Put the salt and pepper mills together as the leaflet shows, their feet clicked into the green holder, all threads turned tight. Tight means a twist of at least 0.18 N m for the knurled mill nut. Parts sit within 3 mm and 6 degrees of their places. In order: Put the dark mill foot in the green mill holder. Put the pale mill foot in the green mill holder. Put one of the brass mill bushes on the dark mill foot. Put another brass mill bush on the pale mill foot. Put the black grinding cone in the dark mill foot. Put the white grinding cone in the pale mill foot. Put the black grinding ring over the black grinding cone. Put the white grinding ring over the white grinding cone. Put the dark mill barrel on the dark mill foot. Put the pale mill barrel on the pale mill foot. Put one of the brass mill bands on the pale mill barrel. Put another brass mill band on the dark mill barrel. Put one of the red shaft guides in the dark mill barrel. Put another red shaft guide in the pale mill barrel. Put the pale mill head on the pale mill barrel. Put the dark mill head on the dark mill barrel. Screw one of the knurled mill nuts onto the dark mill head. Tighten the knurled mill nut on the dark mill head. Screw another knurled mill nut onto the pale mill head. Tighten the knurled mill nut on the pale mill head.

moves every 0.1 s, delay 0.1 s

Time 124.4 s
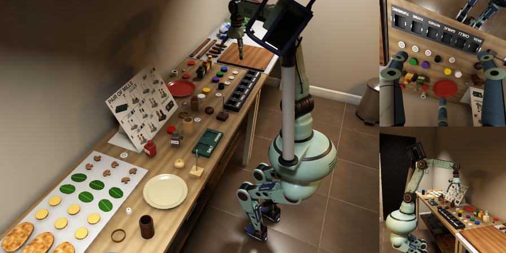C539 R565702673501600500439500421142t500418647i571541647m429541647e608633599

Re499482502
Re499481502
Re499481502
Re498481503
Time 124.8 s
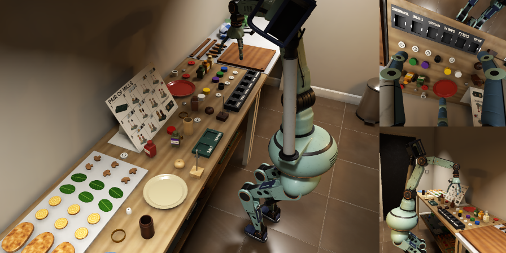C539 R565702673501600500439501421142t500418647i571541647m429541647e608625599

Re498480503
Re498479504
Re497479504
Re497479505
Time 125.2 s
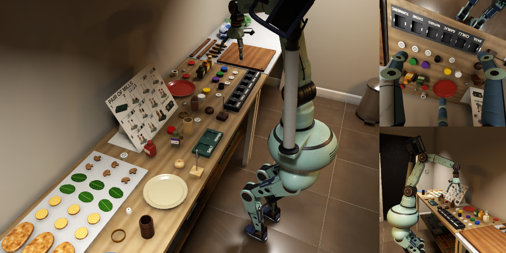C539 R565702673501600500439500421142t500418647i571541647m429541647e607616601

Re497481505
Re498484504
R500499500e498487504
Re498490503
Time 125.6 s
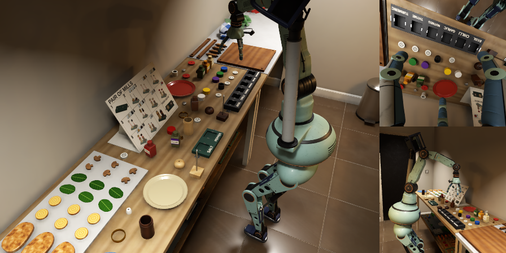C539 R565702673501600500439500421142t500418647i571541647m429541647e606609603

R500499500
R500498500e500495501
hold
R500498500
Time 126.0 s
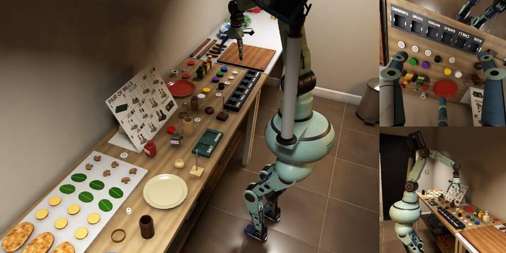C539 R565702673501600500439500421142t500418647i571541647m429541647e605607604

R500501500
hold
hold
R496503488500502500500t500507500i494497500m506497500
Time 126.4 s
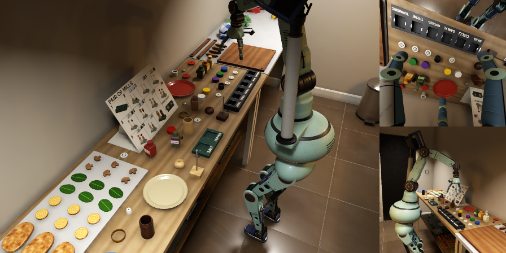C539 R565702673501600500439500421142t500418647i571541647m429541647e605607604

R492508473500504501500t500512500i490494500m510494500
R489512460500506501500t500511500i490494500m510494500
R487515453500507500500t500509499i491495499m509495499
R486515451500507500500t500506500i491495500m509495500
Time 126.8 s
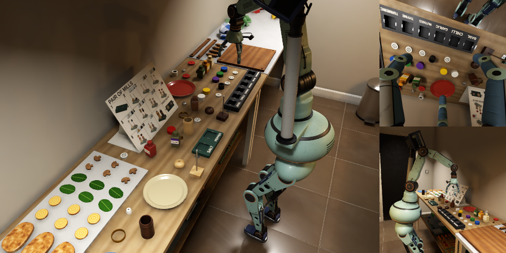C539 R562706660500600500433500425124t500430647i561535647m439535647e607604596

R485516450499508500500t500505500i490495500m510495500
R485516450499508500500t500505500i490494500m510494500
R485516449499507500500t500507500i490494500m510494500
R486516449499507501500t500508500i490494500m510494500
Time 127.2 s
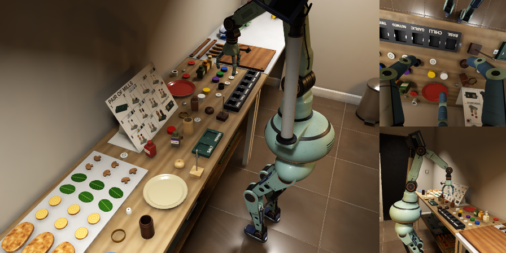C539 R555714638501600501425501434103t500437647i550529647m450529647e609602589

R486516451499508501500t500508500i490494500m510494500
R486516451499508500500t500508500i490494500m510494500
R486516452499507500500t500508500i490494500m510494500
R488513461499505501500t500509500i489494500m511494500
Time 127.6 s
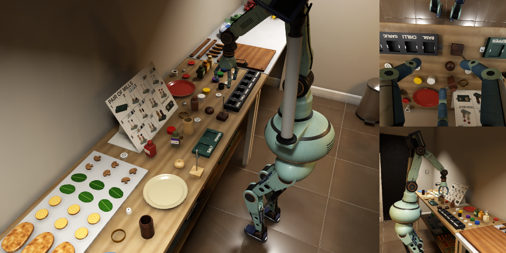C539 R549721616501600501418501443078t500446647i538522647m462522647e608602586

R492508473499504501500t500510500i489494500m511494500
R496504486t500512500i495497500m505497500
Rt500512500i495497500m505497500
R499500500t500512500i497498500m503498500
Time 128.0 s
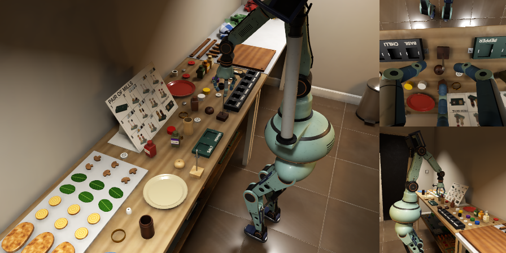C539 R547724606500600500415500447055t500459647i528516647m472516647e607602586

Rt500503499i494497498m506497498
Rt500513496i481489492m519489492
Rt500504499i496497499m504497499
R500502500t500507499i495497499m505497499
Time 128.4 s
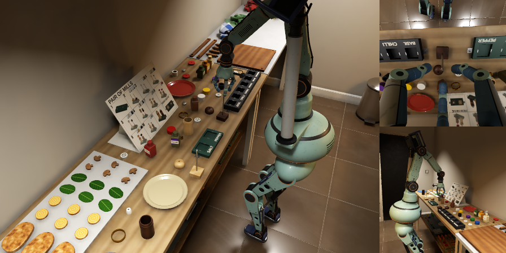C539 R546724606500600500415500447030t500471645i517510643m483510643e607602586

R501511500t500500502i503501504m497501504
R501522501500500499500t500501502
R500533501t500502501i499500502m501500502
R500541500t500504501i497498501m503498501
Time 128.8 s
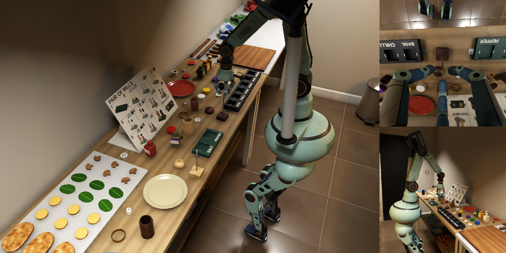C539 R547731606500600500415500447030t500473646i518510646m482510646e599605589

R500540500t500505500i496498500m504498500
R501537500t500505500i495497500m505497500
R501529500t500506500i495497500m505497500
R500520500t500505500i495497500m505497500
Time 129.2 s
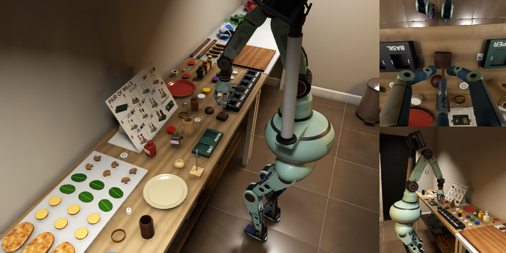C539 R547748606501600500415501447020t500479647i514508647m486508647e587611593

R500512500t500505500i495497500m505497500
R500506500t500505500i495497500m505497500
Rt500505500i495497500m505497500
Rt500505500i499500500m505497500
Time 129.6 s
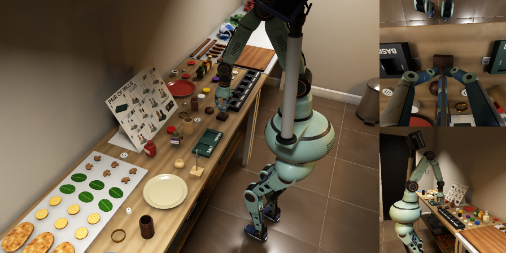C539 R547753606500600500415500447008t500485647i509505647m491505647e584613594

Rt500505500i499500499m501500499
Rt500505500
Rt500505500
Rt500505500
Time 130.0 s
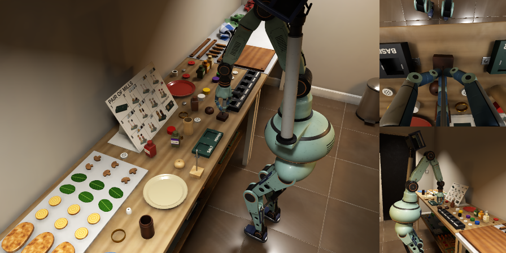C539 R547753606500600500415500447004t500490647i509505647m491505647e584613594

Rt500503498i494497497m506496497
Rt500506496i489494494m511493494
Rt500509494i486491491m515491491
Rm514493492
Ri487493492
R500498500
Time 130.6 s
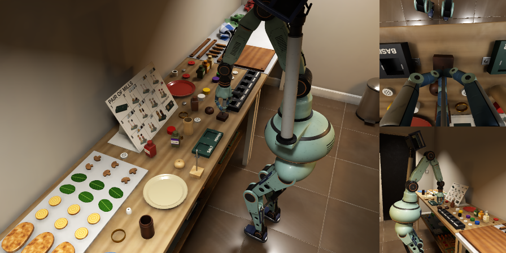C539 R547753606500600500415500447001t500492646i508504647m493503646e584613594

R500488500
R500474500500499500500
R499462498
R498455495500499500500
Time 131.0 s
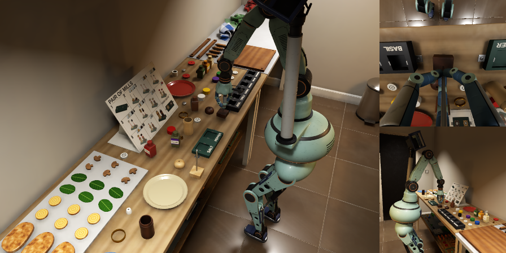C539 R547742606500600500416500446001t500492646i508504647m493504647e592608591

R493458485500499500500
R488465474500498500500
R483479464
R479490458
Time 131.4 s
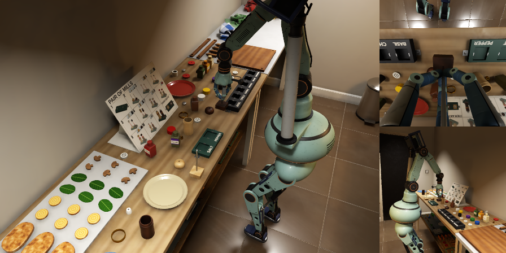C539 R542727595500600501417500444001t500492646i508504647m493504647e602603585

R478498456499499500500
R479501454499498500500
R479507455
R481514460499499500500
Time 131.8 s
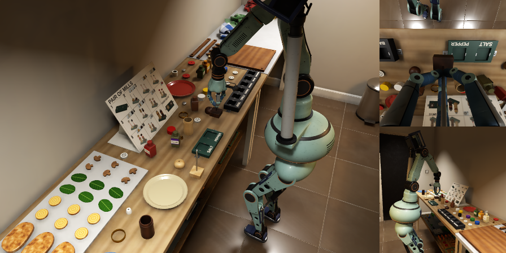C539 R533728576500600501418501443001t500492646i508504647m493504647e595605581

R485527468499498500500
R489538478m513495492
R494536489
R498527497
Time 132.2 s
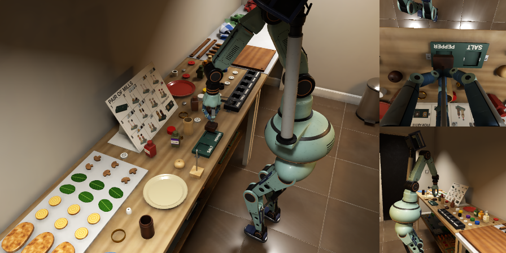C539 R528741565501600501419501441001t500492646i508504647m493504646e581612576

R501515500
hold
R501500500500499500500
hold
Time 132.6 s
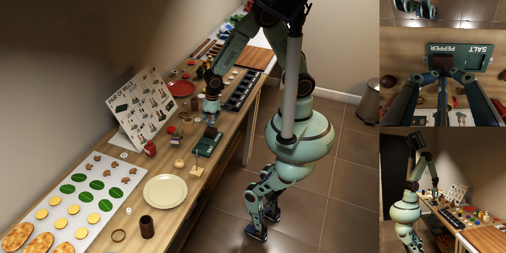C539 R528745565501600500419501441001t500492646i508504647m493504646e579613576

hold
R500500501500500501500
R501501502499501504500
R502503503497502506500
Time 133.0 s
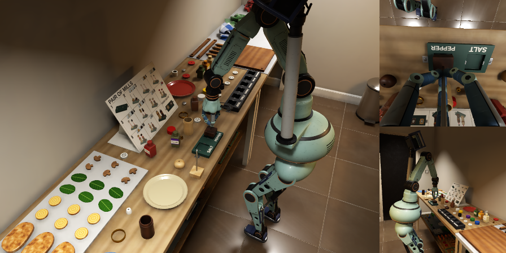C539 R528745566498600500419498441001t500492646i508504647m493504646e579613576

R502503503497502508500
R502502502498501507500
R501503501499500504500
R500504500
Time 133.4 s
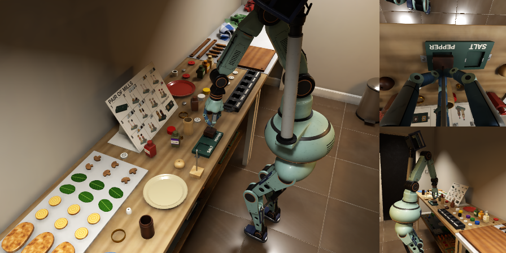C539 R529747566489599496419489443001t500492646i508504647m493504646e581612578

R501503500
R502501501
R503500502
R503501501
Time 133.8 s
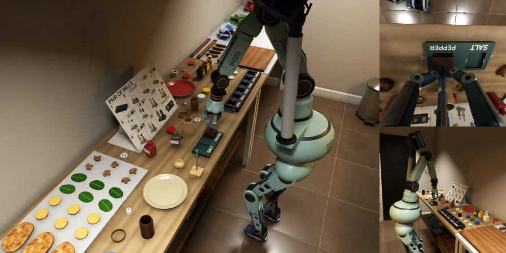C539 R529748567489599496419489443001t500492646i508504647m493504646e581612578

R501501500500500498500
R498502499501500496500
R496502499502500495500
R496502499502500495500
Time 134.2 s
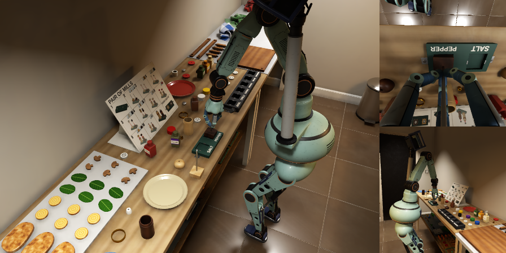C539 R529748567494600498419493442001t500492646i508505647m493504646e579613577

R496502498502500495500
R496503498502500495500
R497504499
R499504500
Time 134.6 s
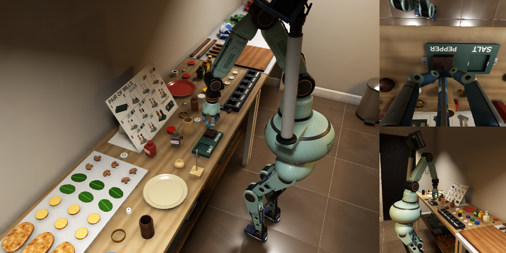C539 R527750566500600500418500442001t500492646i508505647m493504646e575615576

R500505500
R500505500
R500506500t500509495i486494492m513496493
R500508500
